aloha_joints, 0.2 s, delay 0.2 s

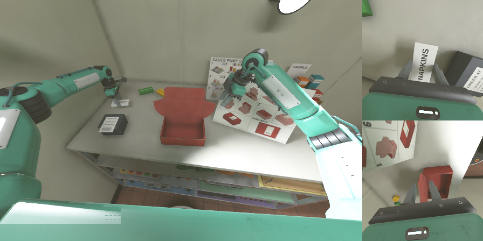R joints 68 38 -50 101 -100 101 -37, 618 -174 225, 12 28 -95, -99 -1 -12, 34. L joints 89 41 -103 50 103 -77 -72, 757 454 79, 2 -8 -100, -98 -19 -1, 55. Torso joints 688. Base. Head 3 47. Camera 137 5 598, 67 4 -74, 5 -100 0
[1.554, 0.719, -1.801, 0.866, 1.794, -1.343, -1.260, 0.50, 1.182, 0.664, -0.868, 1.764, -1.744, 1.760, -0.648, 0.31, 0.688, 0.000, 0.000, 0.000, 0.054, 0.826]

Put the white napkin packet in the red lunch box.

[1.689, 0.904, -1.864, 1.388, 1.724, -1.326, -0.681, 0.47, 1.176, 0.662, -0.863, 1.762, -1.749, 1.761, -0.651, 0.32, 0.690, 0.000, 0.000, 0.000, 0.054, 0.826]
